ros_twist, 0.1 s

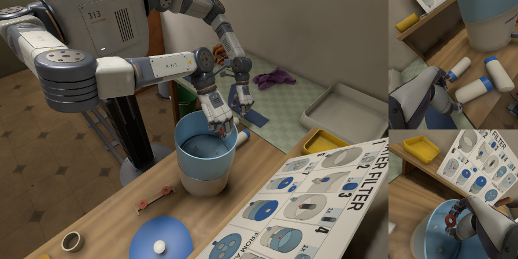R 534 83 279, 0 0 -100, 99 -17 0, 29, tips 15 25 124, 23 69 125, 6 68 125, -10 43 55, -22 42 51. L 417 359 84, -7 -18 -98, -92 39 0, 39, tips 15 -10 124, 15 -84 125, 6 -43 75, -10 -40 66, -21 -39 60. Base. Camera 803 -268 781, -49 44 -75, 68 73 -2

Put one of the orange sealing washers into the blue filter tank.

right_twist: {linear: {x: 0.000, y: 0.000, z: -0.206}, angular: {x: 0.00, y: 0.00, z: 0.00}}
right_gripper: {position: 0.014}
right_thumb: {thumb_x: 0.000, thumb_y: 0.000, thumb_z: 0.000}
right_index: {index_x: 0.000, index_y: 0.000, index_z: 0.000}
right_middle: {middle_x: 0.000, middle_y: 0.000, middle_z: 0.000}
right_ring: {ring_x: 0.000, ring_y: 0.000, ring_z: 0.000}
right_little: {little_x: 0.000, little_y: 0.000, little_z: 0.000}
left_twist: {linear: {x: 0.000, y: 0.000, z: 0.000}, angular: {x: 0.00, y: 0.00, z: 0.00}}
left_gripper: {position: 0.039}
left_thumb: {thumb_x: 0.000, thumb_y: 0.000, thumb_z: 0.000}
left_index: {index_x: 0.000, index_y: 0.000, index_z: 0.000}
left_middle: {middle_x: 0.000, middle_y: 0.000, middle_z: 0.000}
left_ring: {ring_x: 0.000, ring_y: 0.000, ring_z: 0.000}
left_little: {little_x: 0.000, little_y: 0.000, little_z: 0.000}
cmd_vel: {linear: {x: 0.000, y: 0.000}, angular: {z: 0.00}}
